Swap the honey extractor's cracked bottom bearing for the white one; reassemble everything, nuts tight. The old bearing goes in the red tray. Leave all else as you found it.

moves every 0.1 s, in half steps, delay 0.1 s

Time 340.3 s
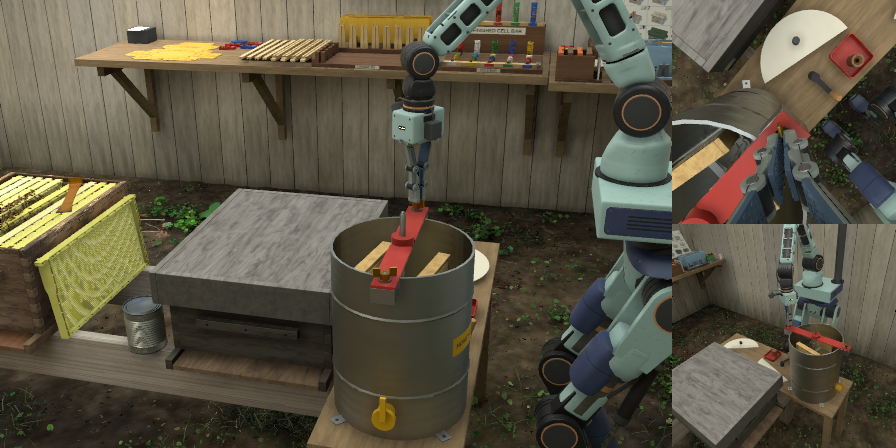C524 R534649632500600500592500538003e602525639

R501500503501622498500
R501500503501620498500
R501502503501622498500
R500502504501622498500
R500502504501620498500
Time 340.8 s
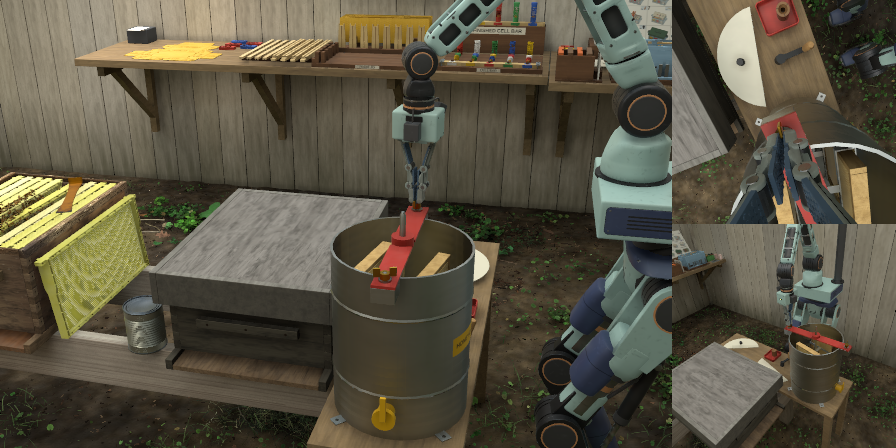C524 R534649632500600499581500441003e602525633

R500502504503620499500
R500502504504622497500
R500502504502622496500
R500502504501622498500
R500502504501622498500
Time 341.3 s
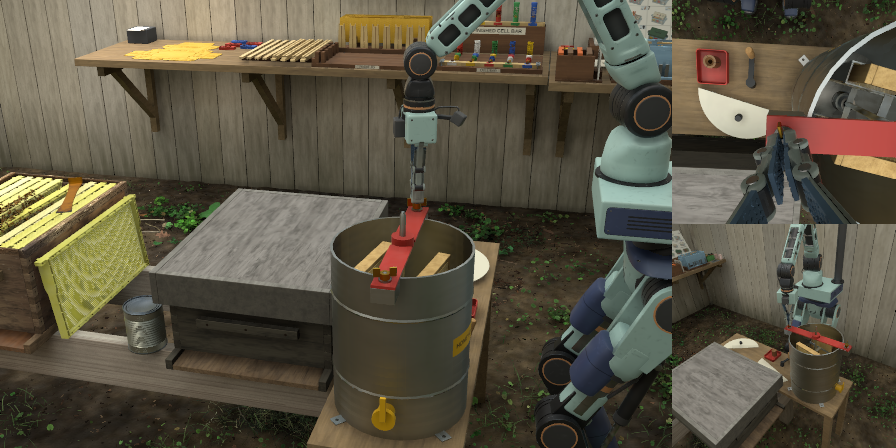C524 R534649632499600499483499402003e602525626

R499502506502620496500
R501502507502622496500
R501502507501622498500e497506467
R501502507503620499500
R501502507503622499500
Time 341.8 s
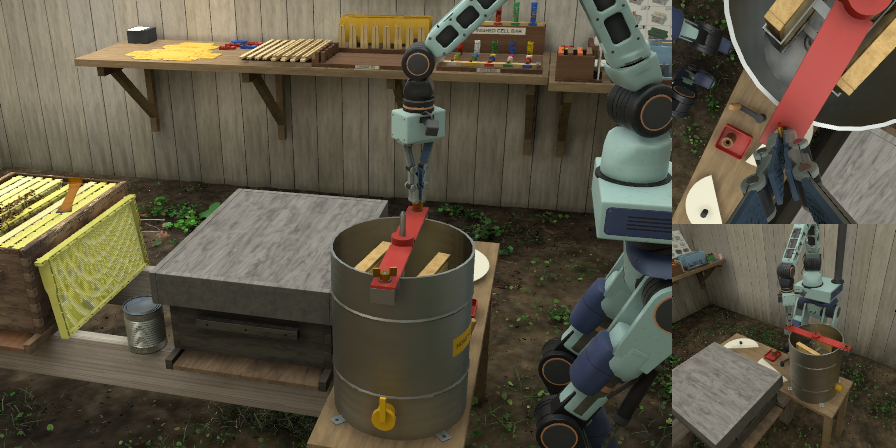C524 R534649631500600499401500484003e601526618

R501502507503620499500
R501502507503620499500
R503502508503622499500
R503502508503620499500
R502502510504622497500
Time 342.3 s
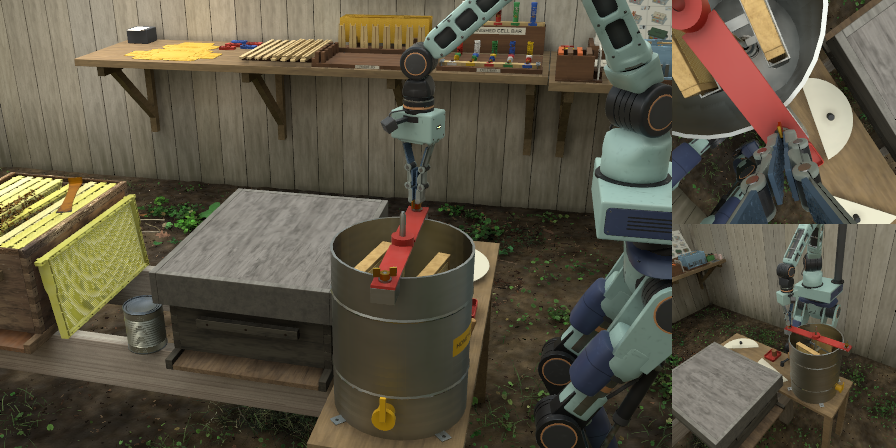C524 R534649631499600499434501575003e601527611

R502502510504622497500
R503502508504620497500
R502502510504602497500e489524443
R502500510504556497500e490522454
R502500510504518497500
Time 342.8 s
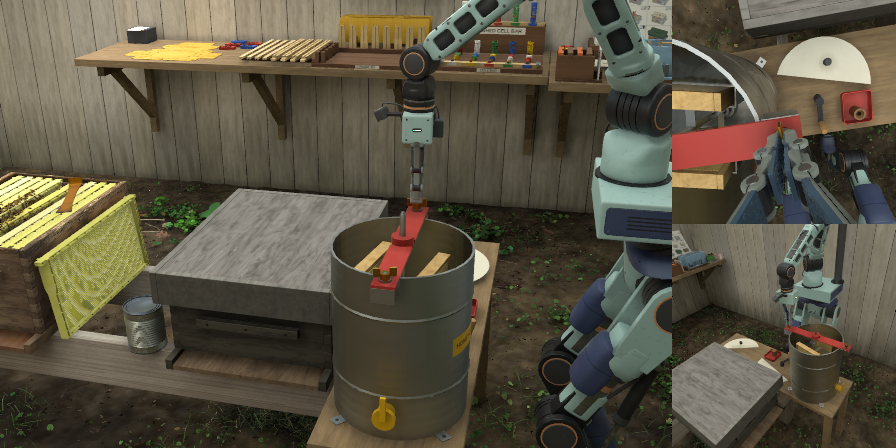C524 R533649631499600499528502596003e600531600

hold
hold
R502500510501500498536
hold
hold
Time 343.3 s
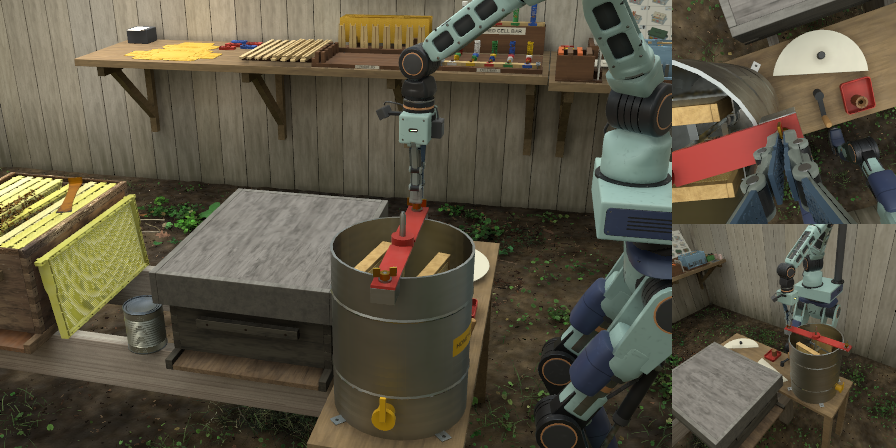C524 R534649632499600499531501595008e599532600

hold
hold
hold
R501502498500480500510
R501502498500436500500
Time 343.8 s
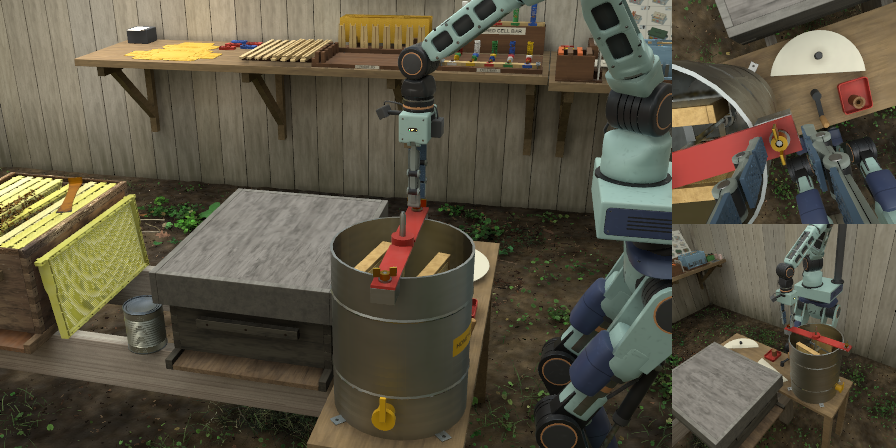C524 R534649633500600499529500596042e599532600

R500500500500398500500
R498498499500382500500
R498498499498382499500
R500500500498380499500
R500500500497380501500
